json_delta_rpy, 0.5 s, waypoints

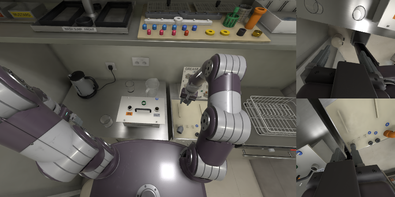R 446 -242 216, 0 1 -100, -30 -96 0, 36. L 219 399 357, 1 0 -100, 0 -100 0, 94. Base. Camera 13 3 904, 55 2 -83, 3 -100 0

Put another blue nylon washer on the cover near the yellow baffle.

{"right": {"position": {"x": -17.4, "y": -58.1, "z": -16.6}, "rotation": {"roll": -0.2, "pitch": 0.3, "yaw": -35.0}}, "left": {"position": {"x": 0.0, "y": -0.2, "z": 0.1}}}
